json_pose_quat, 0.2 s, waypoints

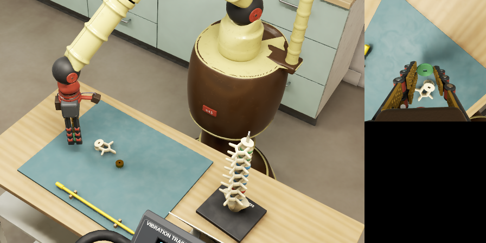R 654 -252 87, -1 0 -100, -77 -64 1, 37. Base. Camera 1500 678 1417, -60 -37 -72, -57 82 5
{"arm": {"position": [0.654, -0.252, 0.087], "rotation": [0.003, 0.905, -0.425, -0.004], "gripper": 0.037}, "base": [0.000, 0.000, 0.000]}

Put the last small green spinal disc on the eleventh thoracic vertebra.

{"arm": {"position": [0.647, -0.213, 0.117], "rotation": [0.002, 0.917, -0.398, -0.004], "gripper": 0.033}}
